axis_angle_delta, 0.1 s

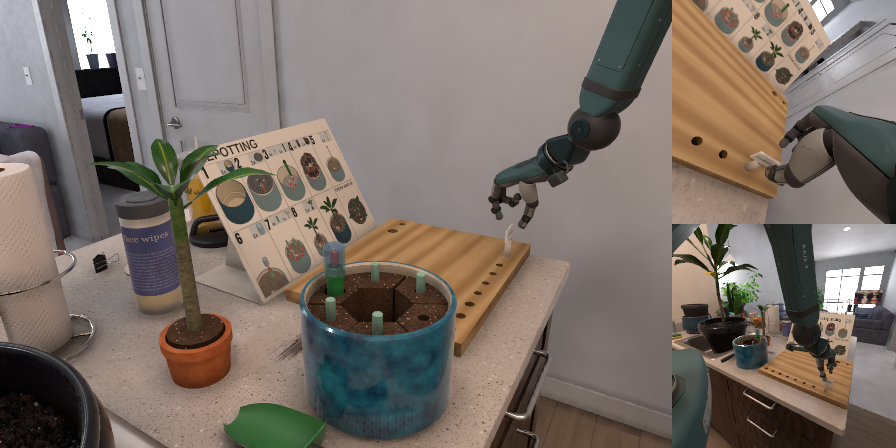R 531 27 1016, 13 -14 -98, 97 23 10, 19, tips 15 23 124, 15 71 125, 6 43 74. Base. Camera -84 759 1358, 82 -45 -36, -49 -87 -3

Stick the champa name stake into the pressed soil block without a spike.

position: 0.1 -0.1 -1.7; rotation: -0.84 0.02 -0.55 0.1; gripper: 1.3; thumb: 0.0 0.5 0.0; index: 0.0 -0.3 0.0; middle: 0.0 0.0 0.0
base: 0.0 0.0 0.0
